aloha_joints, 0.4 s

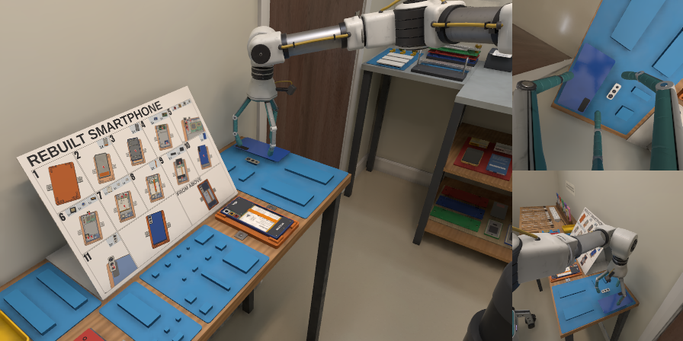R joints 77 42 -90 69 85 -78 -60, 677 -360 45, 0 2 -100, 4 100 2, 107, tips 0 -60 200, 52 30 200, -52 30 200. Torso joints 421. Base. Camera 149 524 612, 44 -72 -54, -85 -53 1
[1.351, 0.737, -1.576, 1.212, 1.481, -1.354, -1.044, 0.61, 0.000, -0.060, 0.200, 0.052, 0.030, 0.200, -0.052, 0.030, 0.200, 0.421, 0.000, 0.000, 0.000]

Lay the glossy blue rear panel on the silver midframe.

[1.350, 0.699, -1.573, 1.106, 1.486, -1.346, -1.111, 0.62, 0.000, -0.061, 0.200, 0.052, 0.031, 0.199, -0.052, 0.030, 0.200, 0.421, 0.000, 0.000, 0.000]
